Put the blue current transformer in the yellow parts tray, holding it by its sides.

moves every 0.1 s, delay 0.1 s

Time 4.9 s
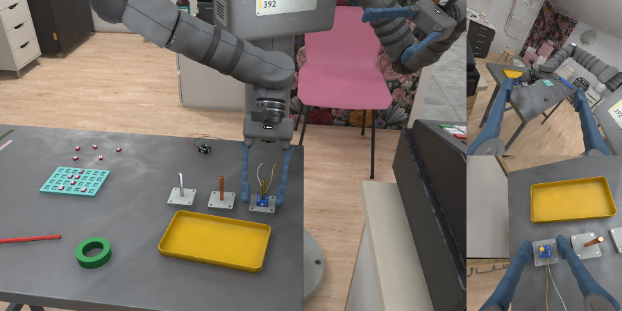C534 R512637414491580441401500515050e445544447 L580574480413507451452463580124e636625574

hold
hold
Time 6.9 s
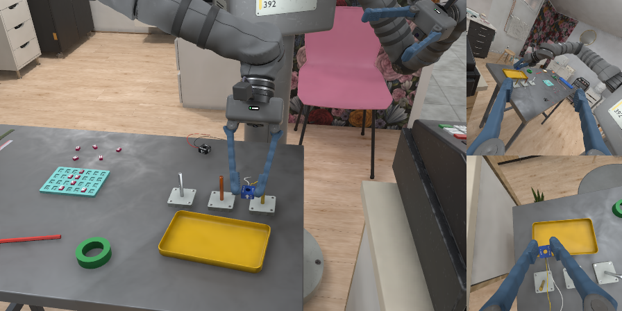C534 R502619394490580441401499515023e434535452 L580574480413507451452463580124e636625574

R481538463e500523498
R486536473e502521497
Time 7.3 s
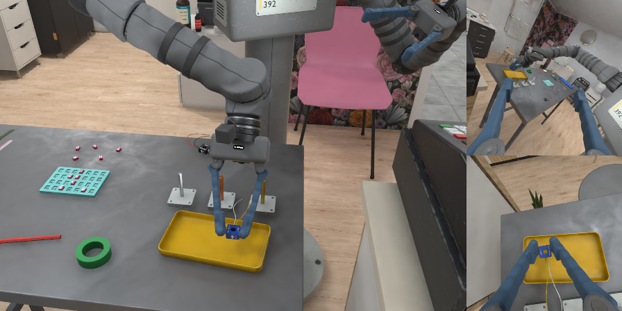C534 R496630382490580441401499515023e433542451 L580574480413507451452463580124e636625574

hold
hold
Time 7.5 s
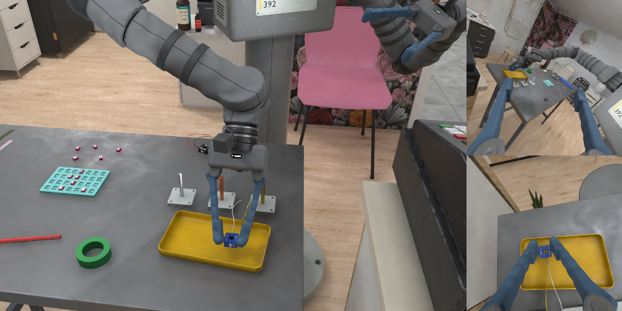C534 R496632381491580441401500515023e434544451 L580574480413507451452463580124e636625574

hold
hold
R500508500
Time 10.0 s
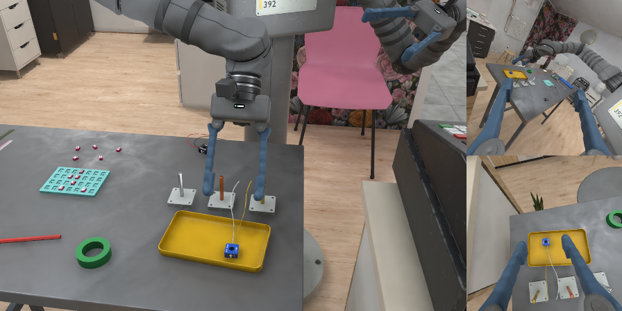C534 R497614391491580441401500515071e429533455 L580574480413507451452463580124e636625574

hold
hold
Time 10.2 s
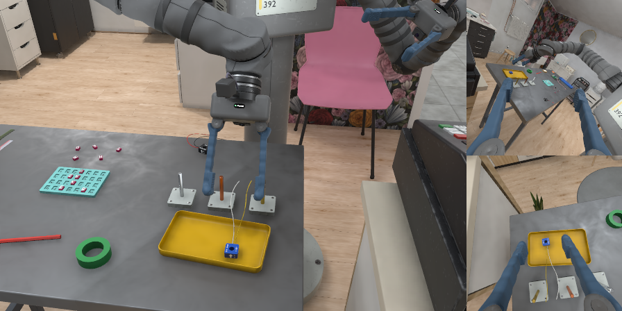C534 R497614391491580441401500515071e429533455 L580574480413507451452463580124e636625574

hold
hold
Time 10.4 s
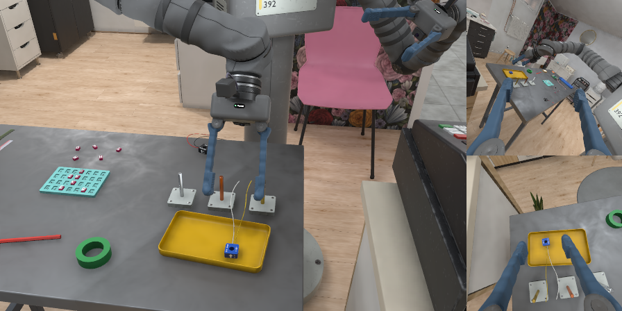C534 R497614391491580441401500515071e429533455 L580574480413507451452463580124e636625574

hold
hold
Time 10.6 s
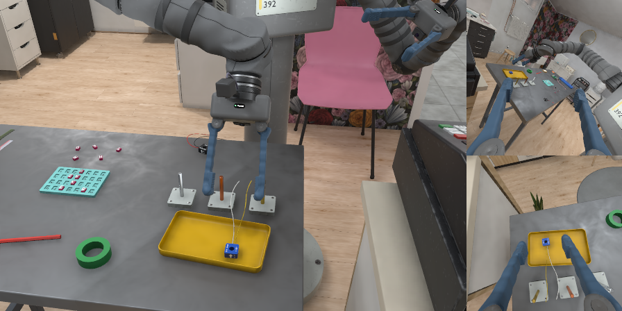C534 R497614391491580441401500515071e429533455 L580574480413507451452463580124e636625574

done
